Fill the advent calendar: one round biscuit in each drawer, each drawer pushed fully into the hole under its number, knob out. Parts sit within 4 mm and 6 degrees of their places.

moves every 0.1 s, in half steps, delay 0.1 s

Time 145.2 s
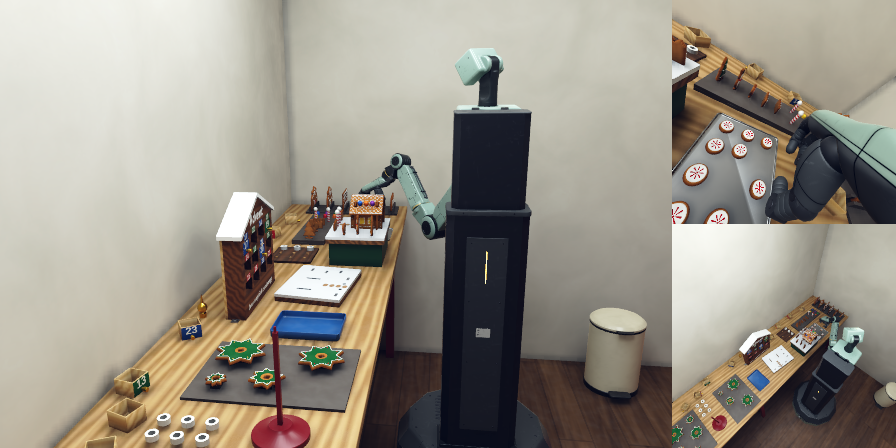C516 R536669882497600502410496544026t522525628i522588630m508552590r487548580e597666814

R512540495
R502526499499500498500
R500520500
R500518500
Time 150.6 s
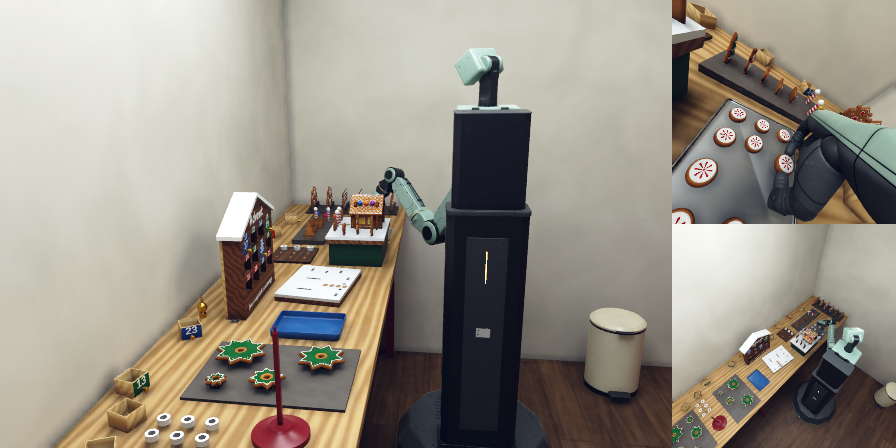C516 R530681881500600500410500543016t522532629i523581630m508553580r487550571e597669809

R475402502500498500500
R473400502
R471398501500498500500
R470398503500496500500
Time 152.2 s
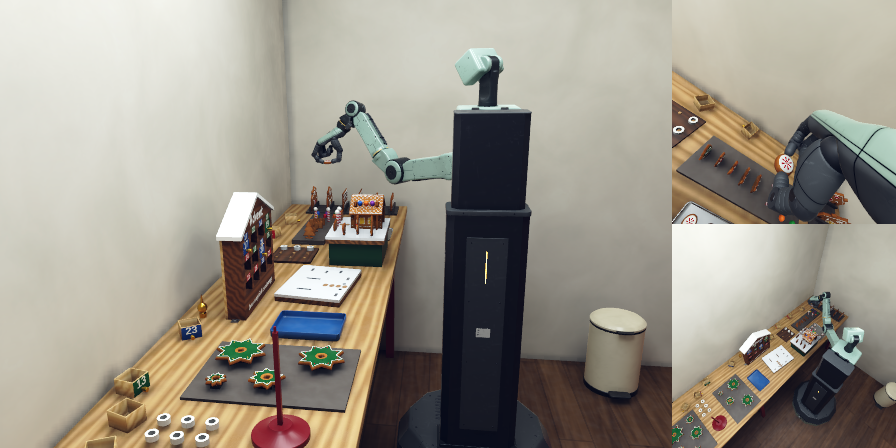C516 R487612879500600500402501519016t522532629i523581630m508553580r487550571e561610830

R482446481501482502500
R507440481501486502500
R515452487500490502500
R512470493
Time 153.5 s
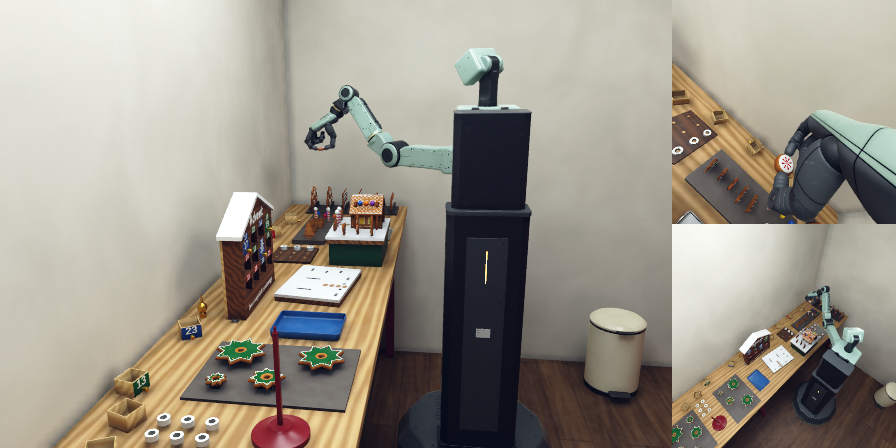C516 R482597873500600500400500503016t522532629i523581630m508553580r487550571e558595830

B483500500
B479500500
B476500500
B472500499
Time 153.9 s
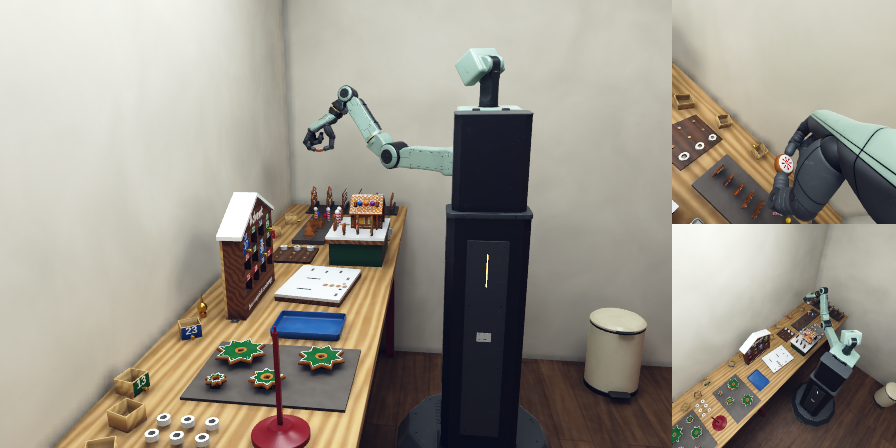C516 R481596865500600500400500503016t522532629i523581630m508553580r487550571e557595822

B468500499
B464500500
B461500500
B458500500
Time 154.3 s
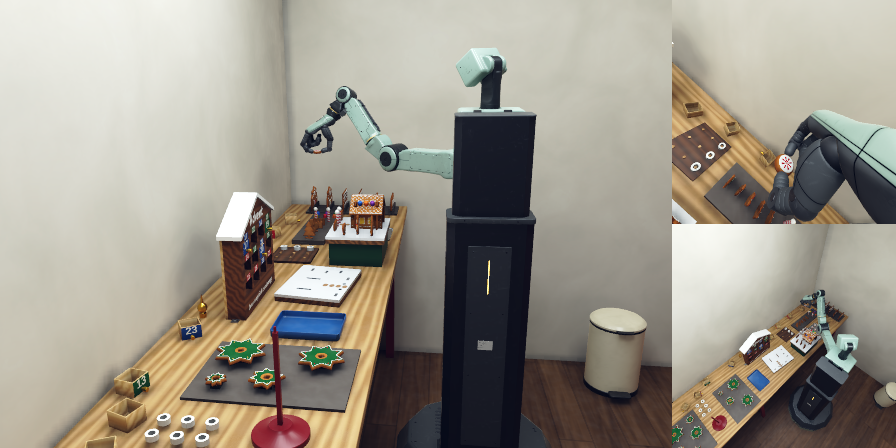C516 R479596850500600500400500503016t522532629i523581630m508553580r487550571e554595809

B455500499
B451500499
B449500500
B446500500
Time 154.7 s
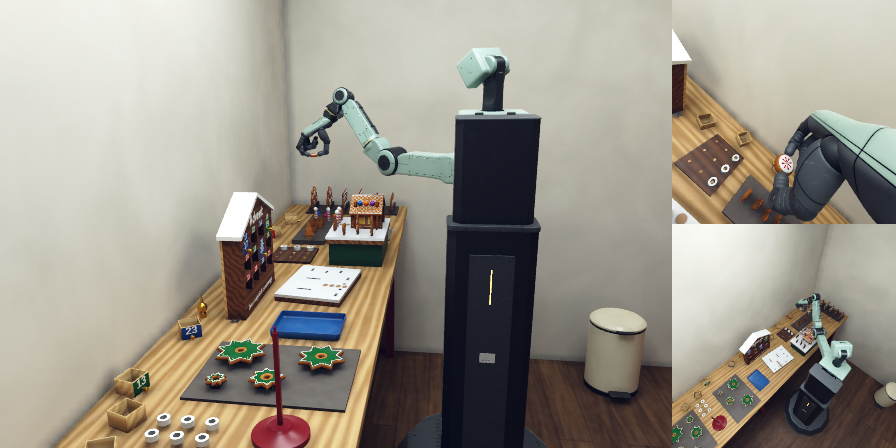C516 R476596830500600500400500503016t522532629i523581630m508553580r487550571e551595789

B444500499
B442500499
B441500500
B438500500
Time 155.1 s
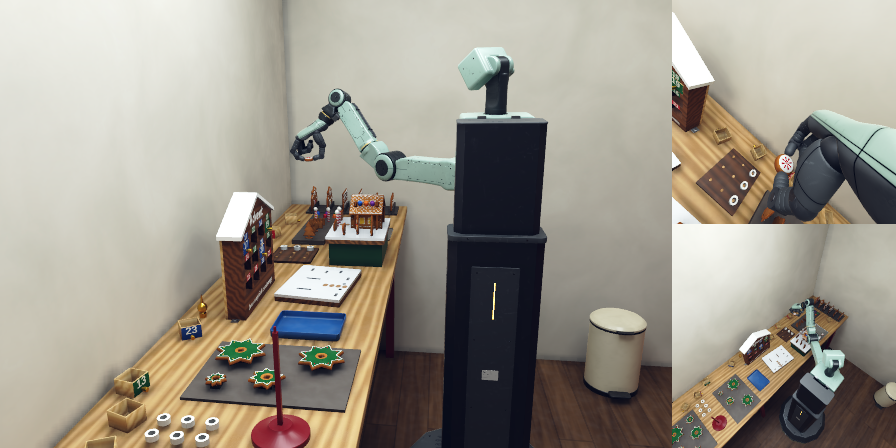C516 R472596805500600500400500504016t522532629i523581630m508553580r487550571e547595764

B437500499
B436500499
Ri500497499 B436500499
B435500500
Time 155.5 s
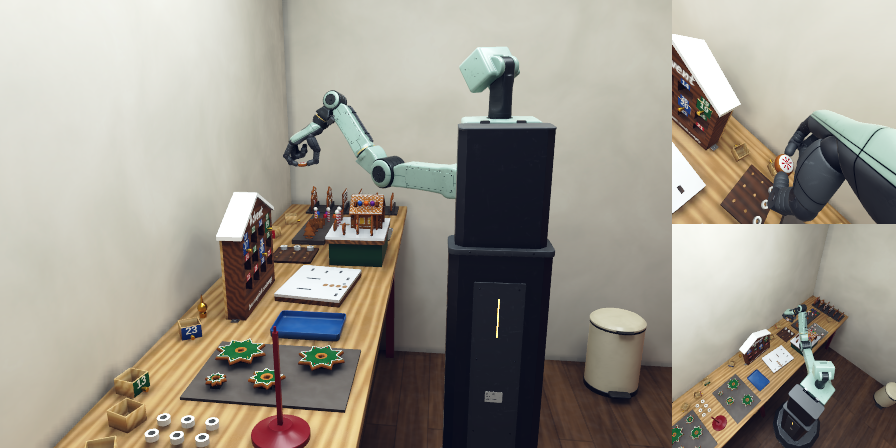C516 R467596777500600500400500504016t522532629i523581630m508553580r487550571e543595736

B434500500
B434500499
B435500499
B436500499
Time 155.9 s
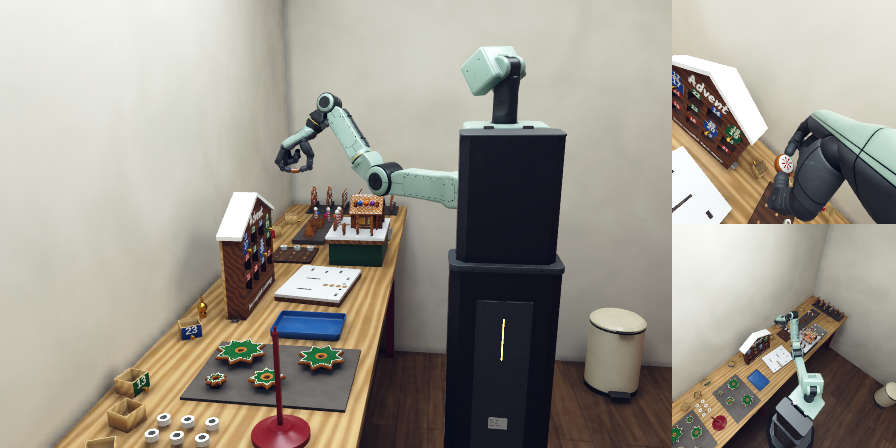C516 R462596748500600500400500504016t522532629i523581630m508553580r487550571e538595707

R501500502 B436500500
B437500500
B438500499
B440500499
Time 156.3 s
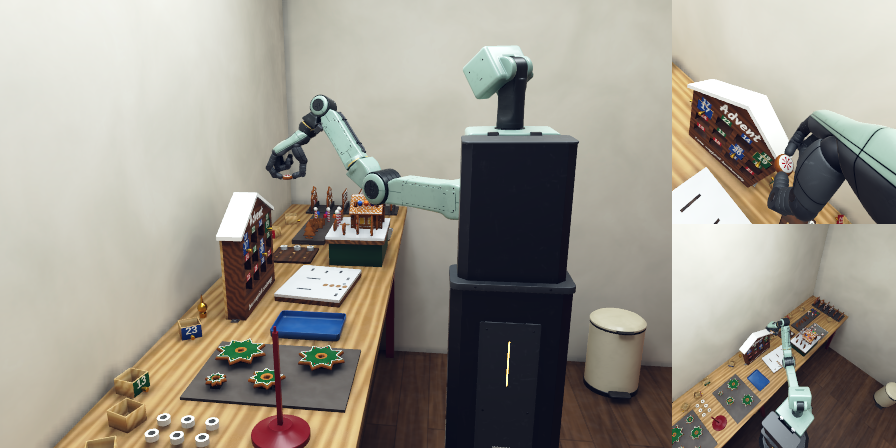C516 R458596720500600500400500504016t522532629i523581630m508553580r487550571e533595679

B442500500
B444500500
B446500499
B449500499
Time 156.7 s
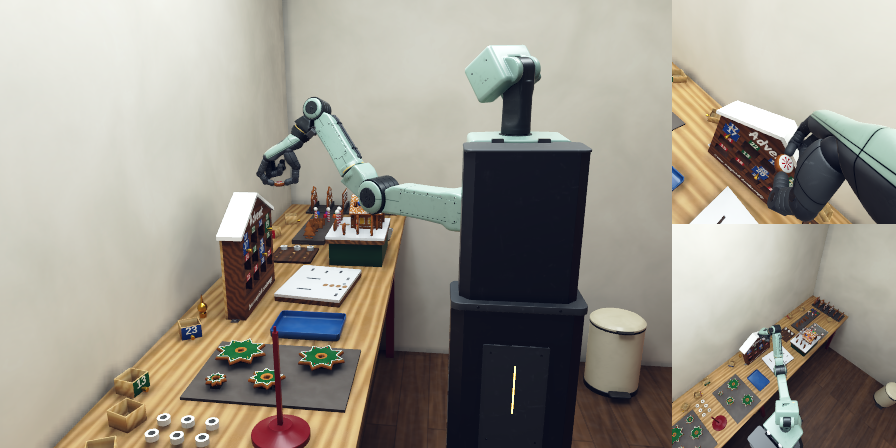C516 R454596695500600500400500504016t522532629i523581630m508553580r487550571e529595653

B451500500
B454500500
B457500499
B461500499
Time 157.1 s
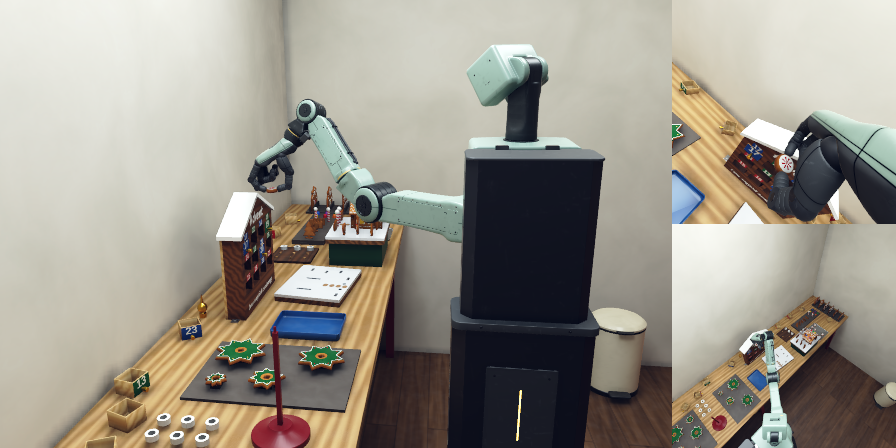C516 R450596674500600500400500504016t522532629i523581630m508553580r487550571e525595631

B465500500
B468500500
B471500500
B475500500
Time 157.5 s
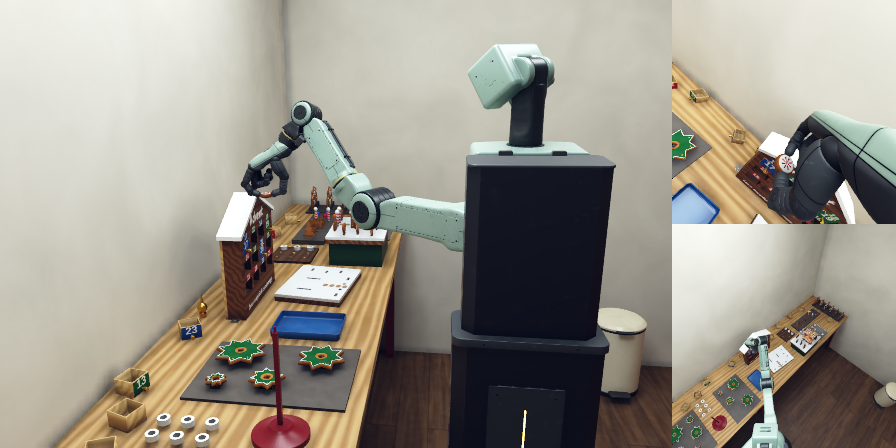C516 R448596659500600500400500504016t522532629i523581630m508553580r487550571e523595615

B479500500
B483500500
B487500500
B492500500
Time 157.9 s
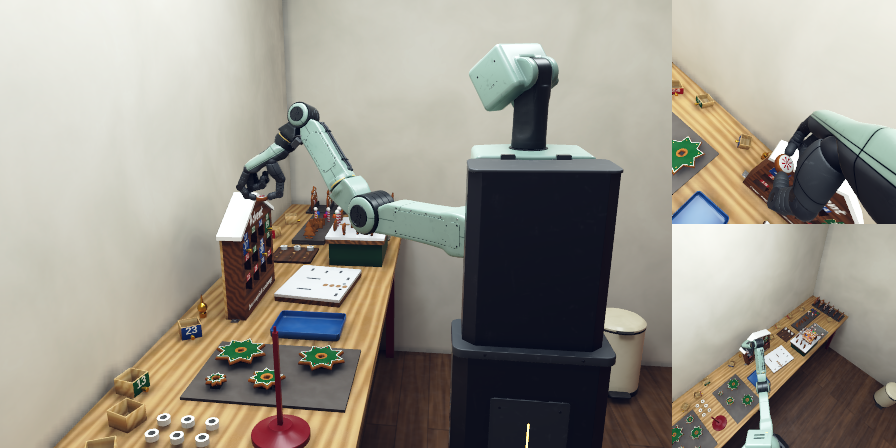C516 R446596650500600500400500504016t522532629i523581630m508553580r487550571e521595606

B496500500
hold
hold
hold
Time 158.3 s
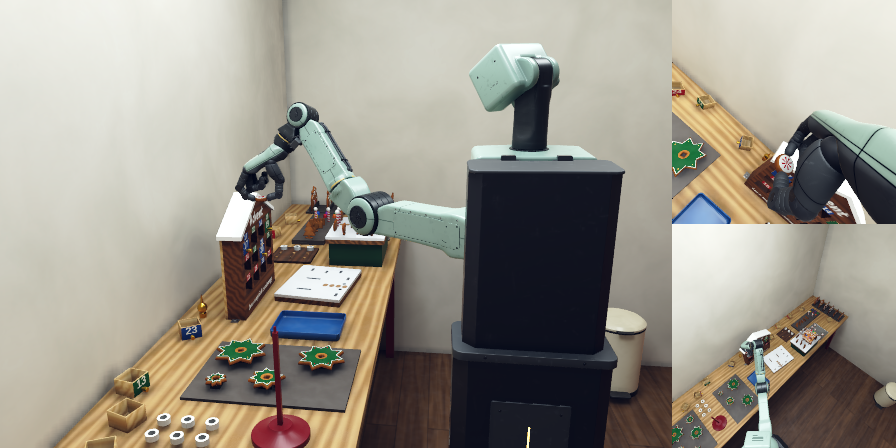C516 R446596648500600500400500504016t522532629i523581630m508553580r487550571e521595604

hold
R493506486
R486516472500498500500
R479526460500496500500
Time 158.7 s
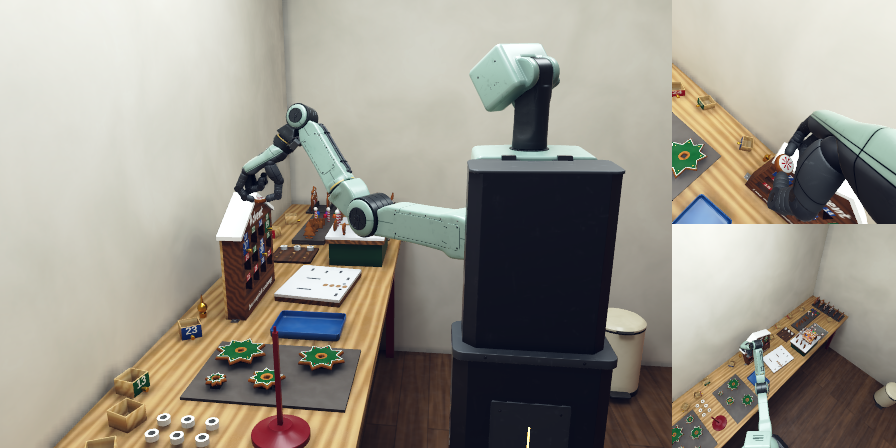C516 R445597646500600500400500504016t522532629i523581630m508553580r487550571e520596603

R473530450500496500500
R465538434500496500500
R459546422500494500500
R455548417498494500500
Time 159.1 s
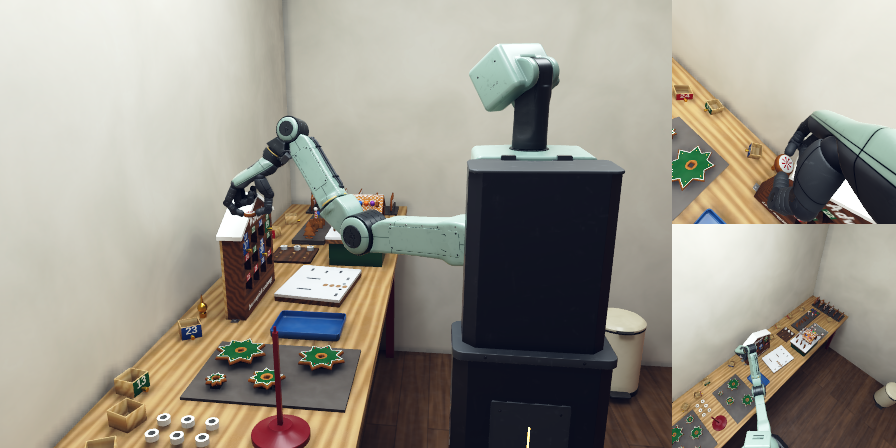C516 R438605634499600500400499501016t522532629i523581630m508553580r487550571e516605597

R455548417498494500500
R456548417500492500500
R458548418500492500500
R456548417500494500500
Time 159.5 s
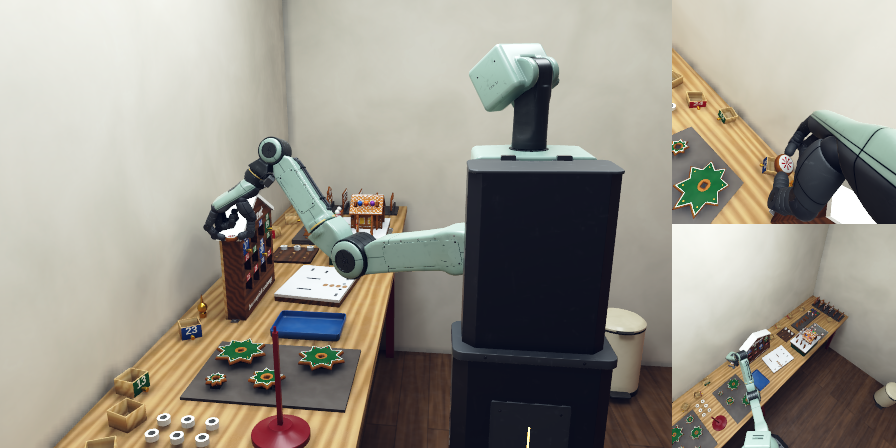C516 R428616615499600500400499495016t522532629i523581630m508553580r487550571e510616586

R456548417500494500500
R456548417498494500500
R456548417498494500500
R456548417500494500500
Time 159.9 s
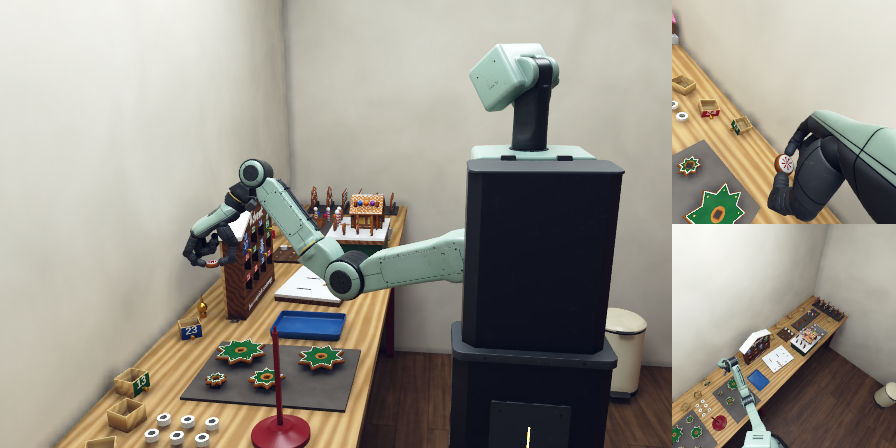C516 R418627596500600500400500491016t522532629i523581630m508553580r487550571e506624575

R457548415500494500500
R456546417500494502500
R456548417500494502500
R456548417500494500500
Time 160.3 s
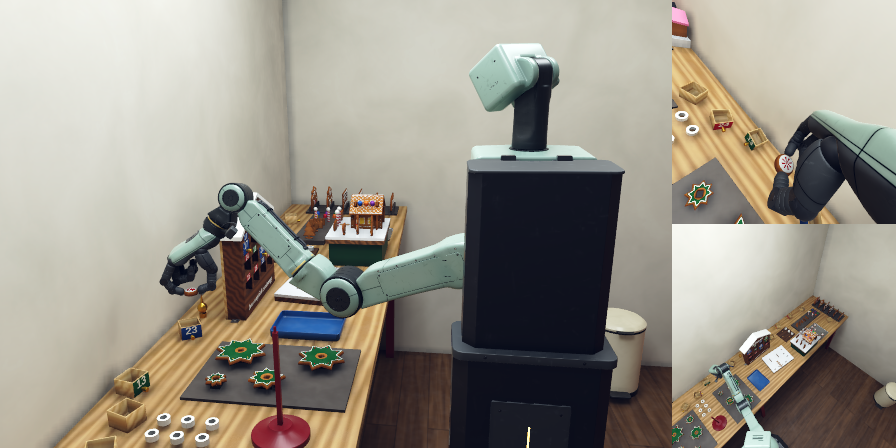C516 R408638577500600500401500486016t522532629i523581630m508553580r487550571e503630563

R456546417502494500500
R457546415500494502500
R456546417500494502500
R456546417500494502500
